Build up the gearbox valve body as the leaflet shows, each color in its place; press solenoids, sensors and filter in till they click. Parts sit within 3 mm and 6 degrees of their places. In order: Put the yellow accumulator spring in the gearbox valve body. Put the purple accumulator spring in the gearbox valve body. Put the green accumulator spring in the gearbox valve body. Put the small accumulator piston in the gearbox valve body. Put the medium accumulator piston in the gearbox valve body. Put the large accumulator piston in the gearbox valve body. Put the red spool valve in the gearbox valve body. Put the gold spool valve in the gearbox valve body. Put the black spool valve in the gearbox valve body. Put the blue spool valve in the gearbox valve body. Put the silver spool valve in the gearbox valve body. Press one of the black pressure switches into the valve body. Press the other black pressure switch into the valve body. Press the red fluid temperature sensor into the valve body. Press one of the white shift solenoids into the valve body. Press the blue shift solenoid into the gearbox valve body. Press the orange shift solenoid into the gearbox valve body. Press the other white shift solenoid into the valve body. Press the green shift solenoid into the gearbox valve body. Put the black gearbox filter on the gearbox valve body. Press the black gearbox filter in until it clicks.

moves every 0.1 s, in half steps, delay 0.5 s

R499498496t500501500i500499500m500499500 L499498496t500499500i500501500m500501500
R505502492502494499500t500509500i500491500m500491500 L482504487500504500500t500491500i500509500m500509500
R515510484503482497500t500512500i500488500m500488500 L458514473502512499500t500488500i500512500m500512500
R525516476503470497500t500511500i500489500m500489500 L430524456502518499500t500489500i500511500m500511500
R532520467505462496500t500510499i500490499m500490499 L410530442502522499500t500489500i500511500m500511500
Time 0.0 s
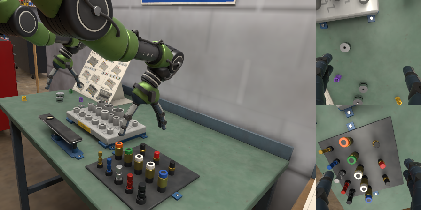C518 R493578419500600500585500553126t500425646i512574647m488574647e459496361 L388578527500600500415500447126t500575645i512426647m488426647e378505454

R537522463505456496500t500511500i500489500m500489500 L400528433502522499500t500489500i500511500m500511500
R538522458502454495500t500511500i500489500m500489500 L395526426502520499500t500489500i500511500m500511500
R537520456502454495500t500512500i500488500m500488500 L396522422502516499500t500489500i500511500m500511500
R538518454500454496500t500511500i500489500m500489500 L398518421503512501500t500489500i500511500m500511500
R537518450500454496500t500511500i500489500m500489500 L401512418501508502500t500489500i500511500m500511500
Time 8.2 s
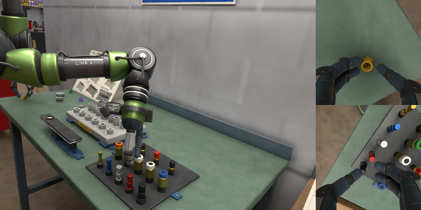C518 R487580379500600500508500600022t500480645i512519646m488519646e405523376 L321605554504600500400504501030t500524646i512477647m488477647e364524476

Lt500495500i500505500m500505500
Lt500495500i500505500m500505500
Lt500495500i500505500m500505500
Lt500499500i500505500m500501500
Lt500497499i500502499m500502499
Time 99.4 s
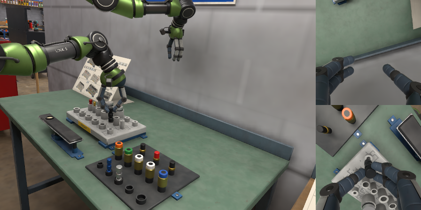C518 R460575455497600498401497490010t500487645i512514647m488514646e394524381 L520532536500600500462500592053t500536646i512466647m488466647e442477499

R451506608501486504500
R458510588501488504500
R467512566501492502500
R479508536
hold
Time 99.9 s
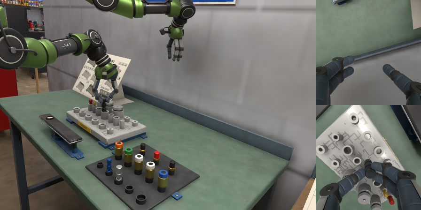C518 R448575480496600498403495478010t500487645i512514647m488514646e398520397 L520532536500600500462500592053t500536646i512466647m488466647e442477499

hold
hold
hold
hold
hold
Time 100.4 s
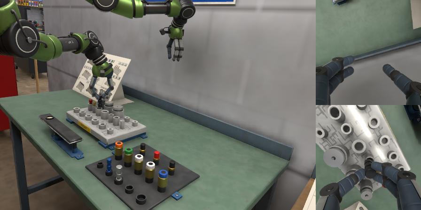C518 R441578497494600497404494471010t500487645i512514647m488514646e400515411 L520533536500600500462501592053t500536646i512466647m488466647e442477499

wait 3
R498498494501500502500
R497500493502500506500
R496502491t500509497m500491497
R495504493502500506500
R497504497
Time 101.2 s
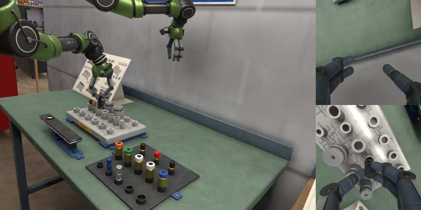C518 R440578497494600497404494471010t500487645i512514647m488514646e400515411 L520533536500600500462500592053t500536646i512466647m488466647e442477499

R499508498
R499510498t500506498i500494498m500494498
R499512496
R499512496
R499512496
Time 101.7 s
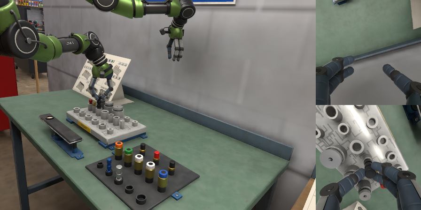C518 R440578496491600498405491471010t500487645i512514646m488514646e400516410 L520533536500600500462500592053t500536646i512466647m488466647e442477499

R497512497
R497512499
R497514499
R499512498
R499512496
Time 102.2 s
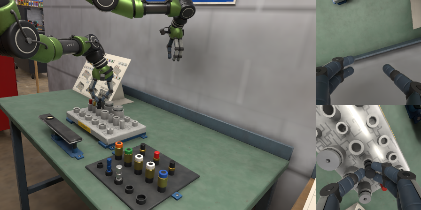C518 R440581496490600499405490471010t500487646i512514647m488514646e400515410 L520533536500600500462500592053t500536646i512466647m488466647e442477499

R499512496
R499514496
R499514498
R499512496
R499510496
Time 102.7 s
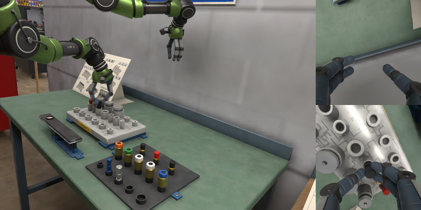C518 R440584496490600498405490471010t500487646i512514647m488514646e400515410 L520533536500600500462500592053t500536646i512466647m488466647e442477499

hold
hold
hold
Rt500504499i500497499m500497499
Rt500501500i500499500m500499500
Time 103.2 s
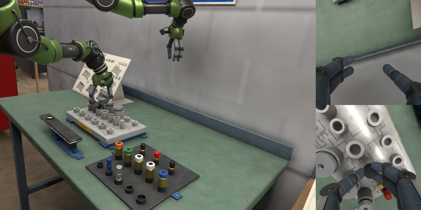C518 R440587496490600499405490471010t500487646i512514647m488514646e400515411 L520533536500600500462500592053t500536646i512466647m488466647e442477499

Rt500498500i500502500m500502500
Rt500497500i500503500m500503500
Rt500496500i500504500m500504500
R497498499t500492500i500507500m500507500
Ri500505500
Rt500496500
Rm500501500
Rm500499500
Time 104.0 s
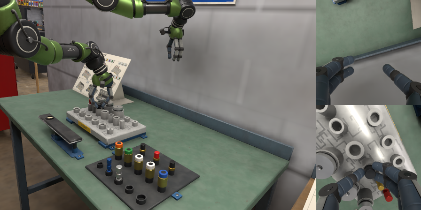C518 R440588496490600499405490471014t500485646i512515647m488516646e400515411 L520533536500600500462500592053t500536646i512466647m488466647e442477499

R499490496
R500474496
R504464482501500497500
R511468455500502496500
R519480425500504496500t500503499i500498500m500499500
R526490398500506496500t500506498i500496499m500496499
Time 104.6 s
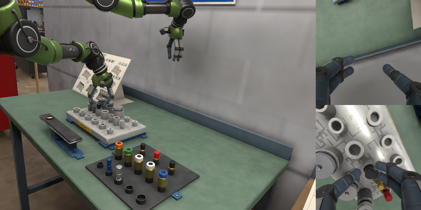C518 R440588496490600499405490471027t500478646i512521647m488522646e400515411 L520532536500600500462500592053t500536646i512466647m488466647e442477499

R529496384500506496500t500502500i500498500m500499500
R534502379500508494500t500505499i500496499m500496499
R534506379498508494500t500498501i500500501m500500501
R535508378498508494500
R535508378499506496500
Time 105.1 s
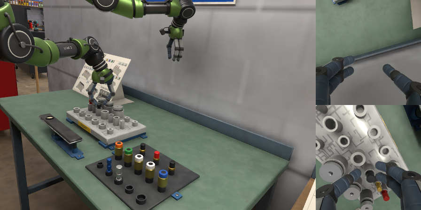C518 R442582488493600499404493473025t500479645i512521647m488521646e399518404 L520533536500600499462501592053t500536646i512466647m488466647e442477499

R536510380499508496500
R538512379499508498500
R538512379497508499500i500500499
R538512379498508501500
R538512379496508501500
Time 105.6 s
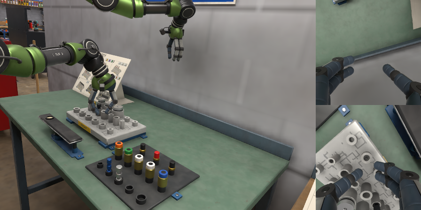C518 R450583462496600499403496478021t500480645i512519647m488519647e394523384 L520532536500600500462500592053t500536646i512466647m488466647e442477499

R539514381496506501500
R539514381494506502500
R537516382495508504500
R536516386495508504500
R530518399
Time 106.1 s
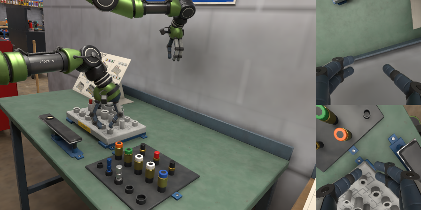C518 R459586436496600499401496484022t500480646i512519646m488520647e386524371 L520532536500600500462500592053t500536646i512466647m488466647e442477499

R524520421496504501500
R514516446
hold
R500502489
hold
